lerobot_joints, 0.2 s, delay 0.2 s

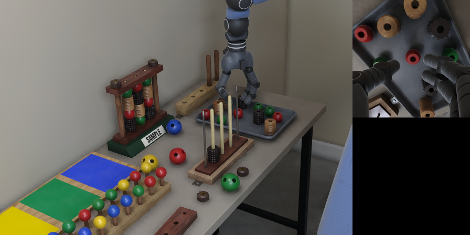R joints 122 45 -128 110 -69 16 -91, 726 -313 76, 0 1 -100, -46 -89 -1, 38, tips 0 -31 177, 15 30 178, -15 30 178. Torso joints 520. Base. Camera -247 945 840, 63 -62 -46, -73 -68 -7
{"j1.pos": 122.3, "j2.pos": 44.6, "j3.pos": -127.9, "j4.pos": 110.3, "j5.pos": -68.9, "j6.pos": 16.0, "j7.pos": -91.2, "grip.pos": 25, "thumb_x.pos": 0.0, "thumb_y.pos": -30.7, "thumb_z.pos": 176.5, "index_x.pos": 15.2, "index_y.pos": 29.7, "index_z.pos": 178.1, "middle_x.pos": -15.2, "middle_y.pos": 29.9, "middle_z.pos": 178.0, "t1.pos": 519.6, "forward.pos": 0.0, "left.pos": 0.0, "turn_left.pos": 0.0}

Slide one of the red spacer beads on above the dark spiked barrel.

{"j1.pos": 121.2, "j2.pos": 44.7, "j3.pos": -128.4, "j4.pos": 110.1, "j5.pos": -68.1, "j6.pos": 14.5, "j7.pos": -91.4, "grip.pos": 25, "thumb_x.pos": 0.0, "thumb_y.pos": -30.8, "thumb_z.pos": 176.5, "index_x.pos": 15.2, "index_y.pos": 29.2, "index_z.pos": 178.0, "middle_x.pos": -15.2, "middle_y.pos": 29.9, "middle_z.pos": 177.9, "t1.pos": 518.6, "forward.pos": 0.0, "left.pos": 0.0, "turn_left.pos": 0.0}
